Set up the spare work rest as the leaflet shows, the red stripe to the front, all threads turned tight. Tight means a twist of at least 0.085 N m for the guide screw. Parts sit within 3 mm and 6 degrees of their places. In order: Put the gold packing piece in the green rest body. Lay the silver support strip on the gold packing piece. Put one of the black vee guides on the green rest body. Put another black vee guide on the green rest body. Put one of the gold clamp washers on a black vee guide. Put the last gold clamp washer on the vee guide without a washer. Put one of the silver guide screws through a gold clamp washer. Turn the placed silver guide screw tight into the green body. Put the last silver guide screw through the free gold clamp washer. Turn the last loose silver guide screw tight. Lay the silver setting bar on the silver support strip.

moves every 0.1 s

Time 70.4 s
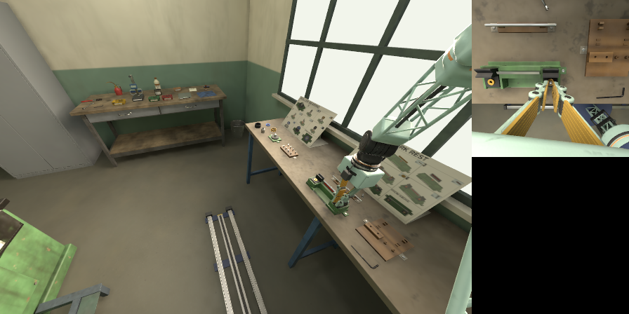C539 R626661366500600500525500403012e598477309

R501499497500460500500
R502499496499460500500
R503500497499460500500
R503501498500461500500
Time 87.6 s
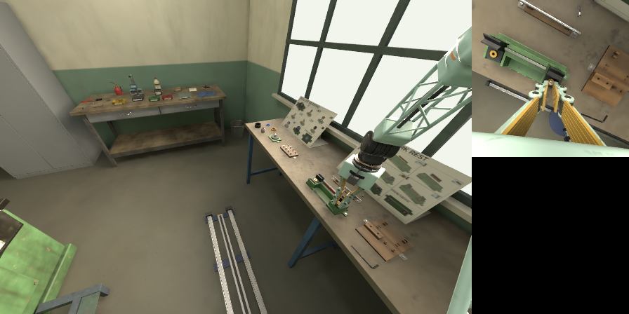C539 R626661365500600500566500425012e598477308

R503500497500461500500
R503500498500467500500
R502500499500476500487
R501500500500493500500
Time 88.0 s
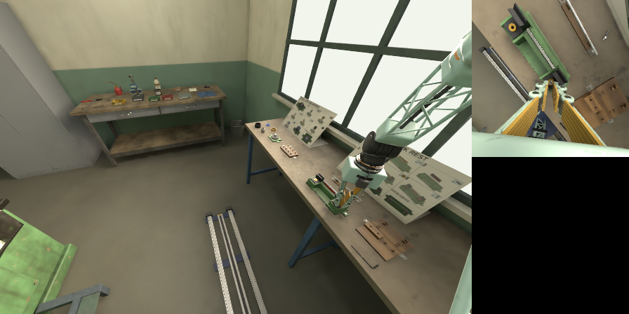C539 R627660364499600500592501460011e599477307

R499500501500511500500
R498500501499526500500
R497500502500536500500
R497500503500540500500
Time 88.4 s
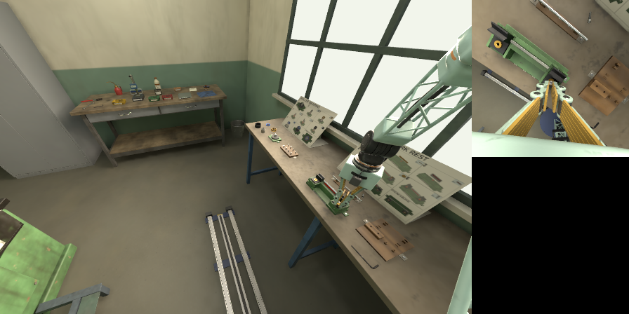C539 R626660365500600500567500425007e598477308

R498500504500541500500
R498500504501540501500
R499500504502540501500
R500500504502540500500
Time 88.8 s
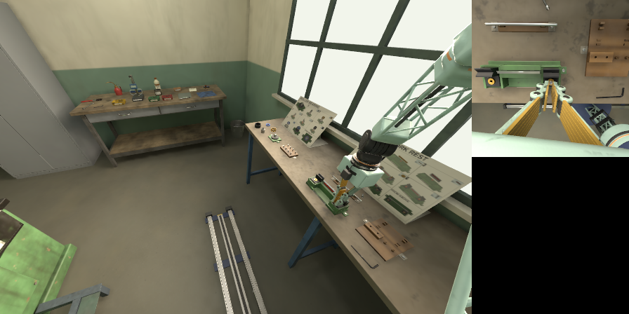C539 R625660367499600500511500401007e598477309

R501500504500540500500
R501500504500540500500
R502500503501535500500
R501500502502527499510
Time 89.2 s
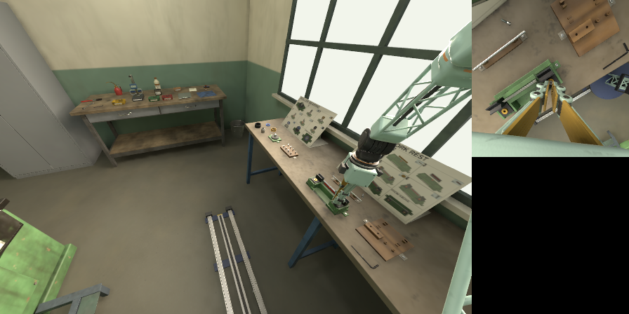C539 R626660369499600499456499410007e598478310

R501500501501511499505
R500500499500492500500
R499501497500476500500
R499501496501466500500
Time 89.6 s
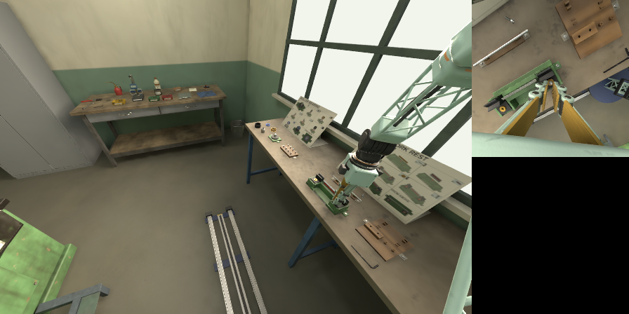C539 R626660368500600500473500404013e598478309

R499500496500461500500
R500500496500460500500
R500500496500460500500
R502500495500460500500
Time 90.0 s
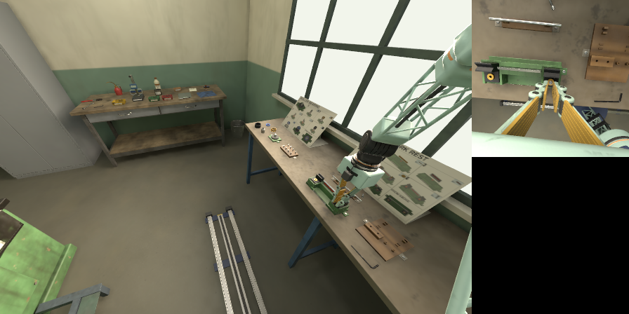C539 R626660366500600500534500406013e598477309

R502500496500460500500
R503500497500460500500
R503499497500460500500
R503500498500463500500
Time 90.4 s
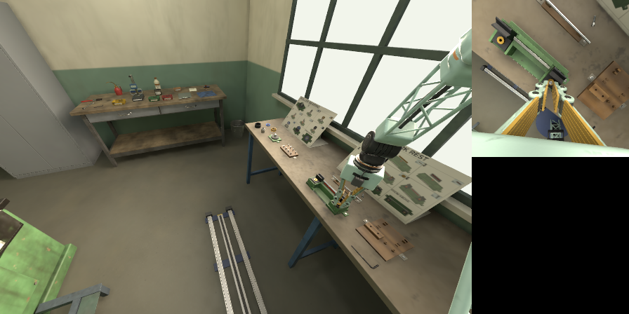C539 R627660365500600500582500443013e598477308

R502500498500471500500
R501500499499486500487
R500500500499505500500
R499500502500521499500
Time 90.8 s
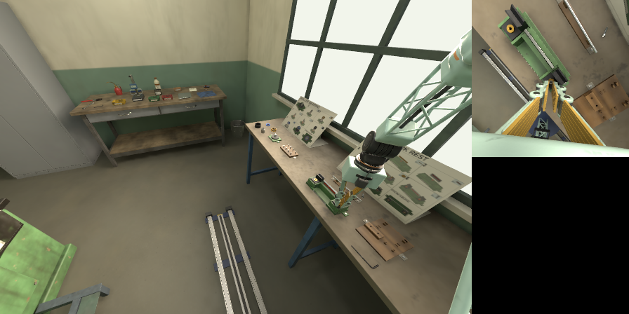C539 R627660364499600499587500451009e599477308

R498500503500533499500
R497500503500539500500
R498500504501540501500
R499500504501541500500
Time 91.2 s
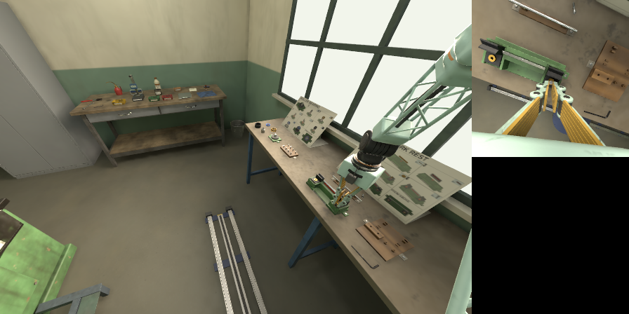C539 R626660366500600499547499412008e598477308

R500500504501541500500
R500500504501541500500
R501500504501541500500
R502500504501541500500
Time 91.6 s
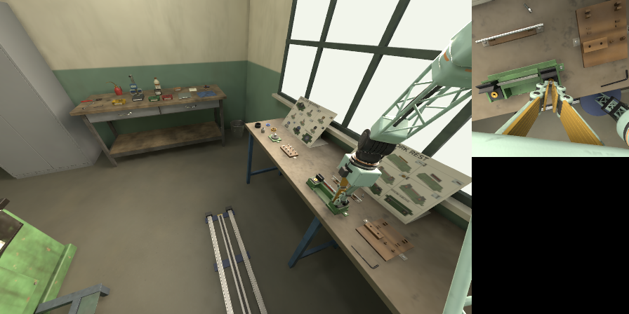C539 R625660368500600499487499401008e598478309

R502500504501539499500
R502500503501531499500
R502500502501521499500
R502500500501511500500
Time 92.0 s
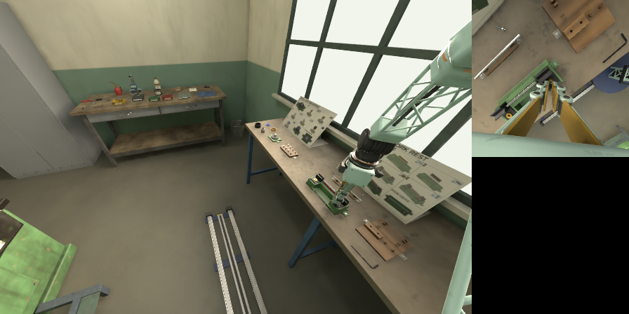C539 R626660369499600500449500414008e598478310

hold
hold
R501500499500491499510
R500500498500481500505
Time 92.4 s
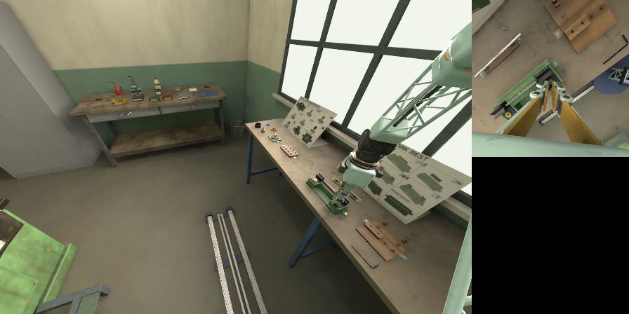C539 R626660369500600500452500412008e598478310

R500500497500471500500
R499501496500463500500
R499500495500460500500
R500500495500460500500
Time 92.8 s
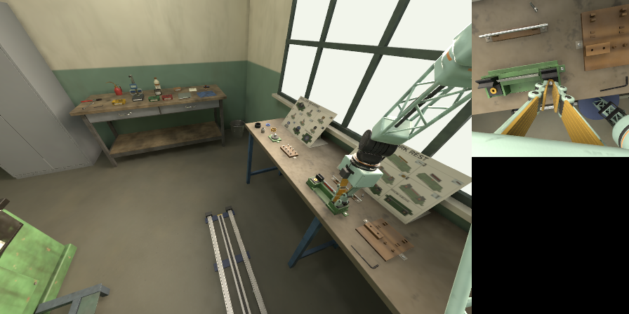C539 R626660367500600500510500401013e598477309

R501500496500460500500
R502500496500460500500
R502500496500460500500
R503500497500460500500
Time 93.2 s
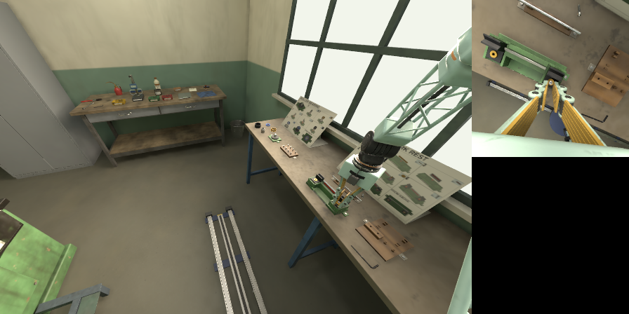C539 R626661365499600500566501425013e598477308

R503500497500460499500
R503500498500467499500
R502499499500476500486
R501500500499493500500
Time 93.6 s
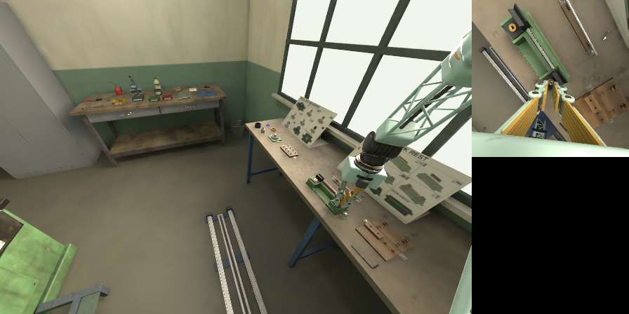C539 R627660364500600500592500460011e599477307

R499500500499512500500
R498500501500527500500
R497500502500536500500
R497500503500540500500
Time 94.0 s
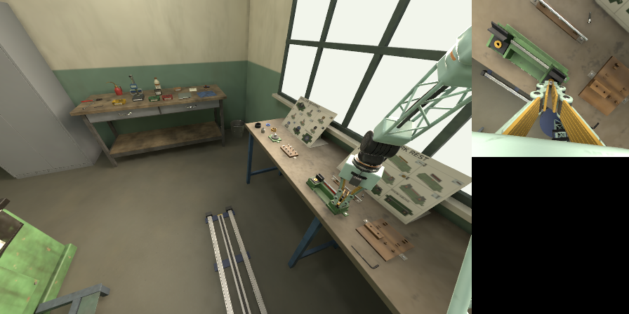C539 R627660365500600500573500431007e598477308

R498500503500541500500
R498500504501540501500
R499500504502540501500
R500500504502541500500
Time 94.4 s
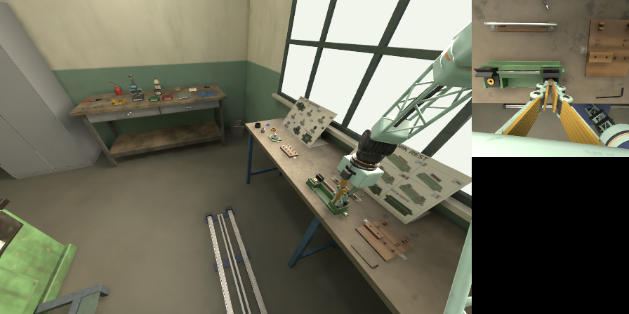C539 R626660367500600499511499401007e598477309

R501500504501541500500
R501500504501540500500
R501500503501534500500
R501500502501526500510
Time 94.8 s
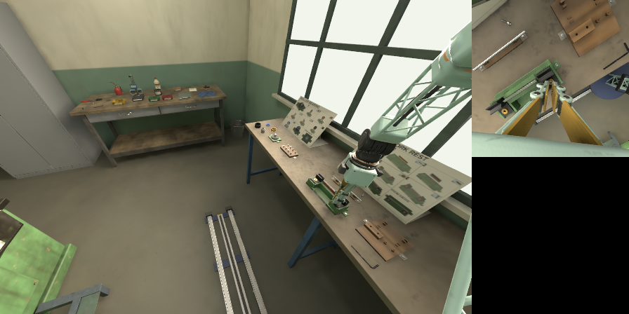C539 R626660369500600500456500410007e598478310

R501500501501511500505
R500500499500493500500
R500500497500476499500
R499501497500465500500
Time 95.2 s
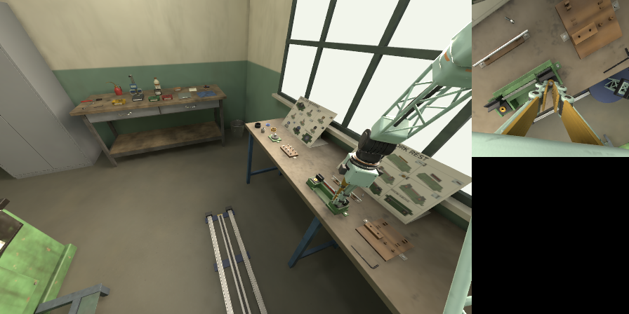C539 R626660368500600500473500404013e598478309

R498500496500461500500
R500500496500460500500
R500500495500460500500
R502500495500460500500
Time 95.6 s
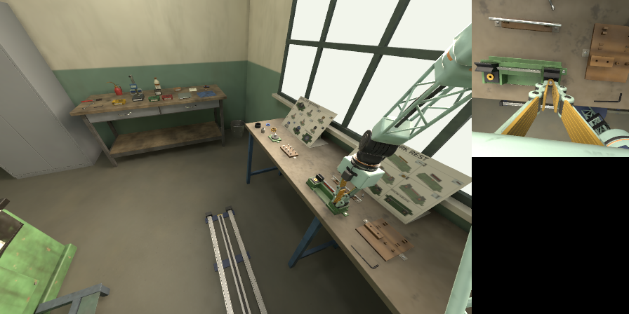C539 R626661366500600500534500406013e598477309

R502500496500460500500
R503499497500460500500
R503500498500460500500
R503500498500464500500
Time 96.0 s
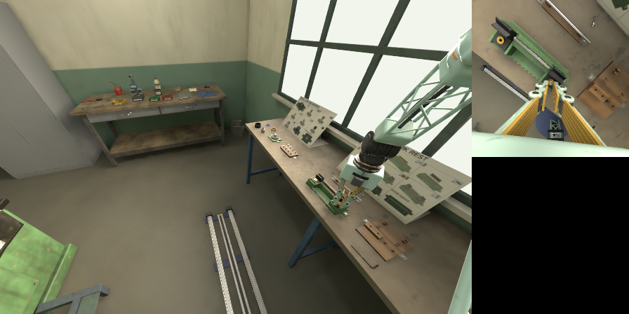C539 R627661365500600500582500442013e598477308

R502500498500471500500
R501500499500485500487
R500500500500505500500
R499500501500521500500
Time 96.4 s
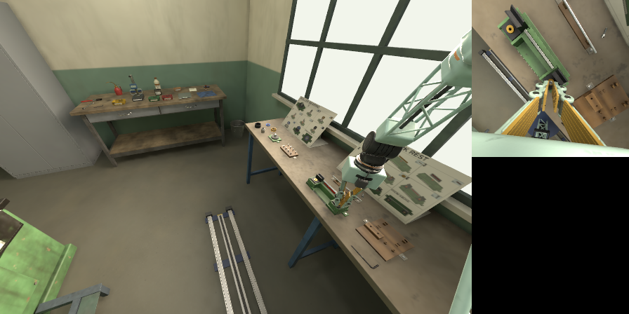C539 R627661364500600500587500451009e599477307

R497500502500532500500
R497499503500539500500
R498499504500541500500
R498499504500541501500
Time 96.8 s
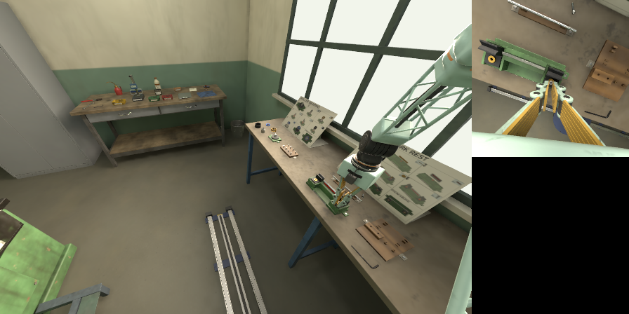C539 R626661366500600499546499411008e598477308

R499499504501540501500
R500499504501540500500
R500499504501540499500
R501499504501540499500
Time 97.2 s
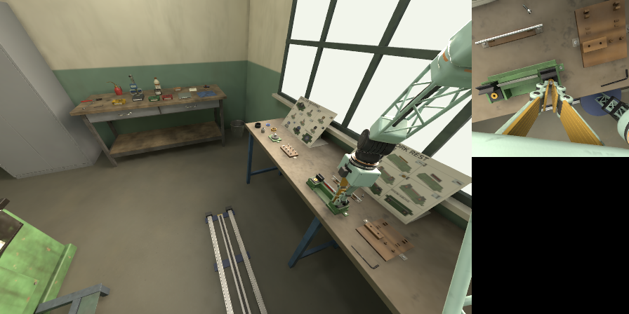C539 R626661367500600499493499400008e597478310

R502499504502537500500
R502499503501530500500
R502499502501521499500
R501499501500510499500
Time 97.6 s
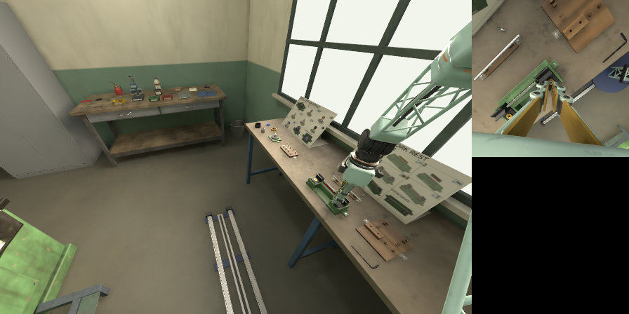C539 R626661369500600500448500415008e598478310

R501499500501503500500
hold
hold
R500499499499491499510
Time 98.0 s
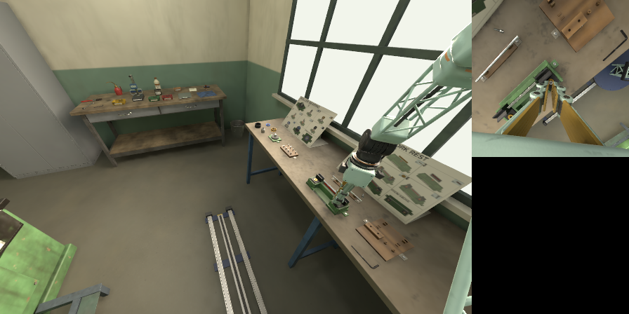C539 R626661369500600500448500414008e598478309

R499499498500480499504
R499499497500470500500
R500500496500463500500
R500501496500460500500
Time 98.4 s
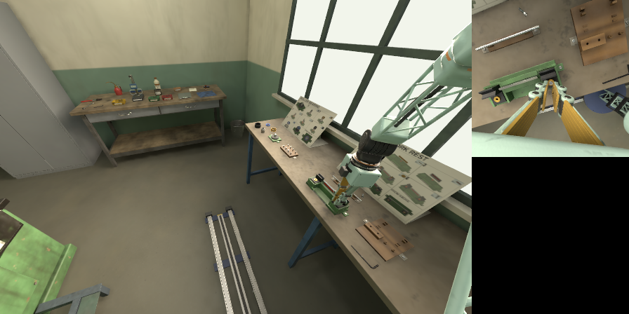C539 R626661367500600501494500400013e598477309

R500500495500460500500
R500499495499460500500
R501500496499460500500
R502500497500460500500
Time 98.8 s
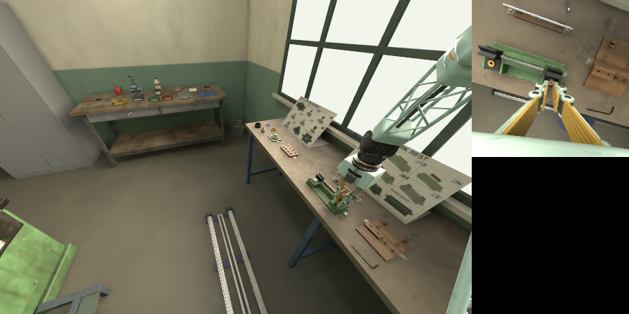C539 R626660365500600500553500415012e598477308

R503500497500460500500
R503500497500461500500
R503500498500467500500
R503500498500475500487
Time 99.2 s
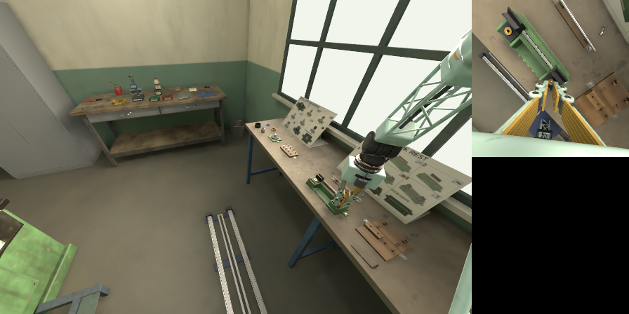C539 R627660364500600500590500456012e599477308

R501500500500493500500
R499500501500512500500
R498500502500527500500
R497500503500536500500
